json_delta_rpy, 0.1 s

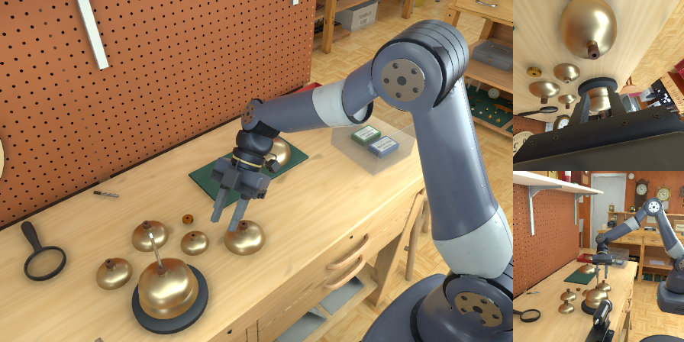R 486 216 99, -17 62 -76, -96 -28 -1, 34. Base. Camera 29 487 715, 58 -46 -67, -63 -77 -2

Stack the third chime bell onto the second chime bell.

{"arm": {"position": {"x": 2.0, "y": -18.8, "z": -5.0}}}
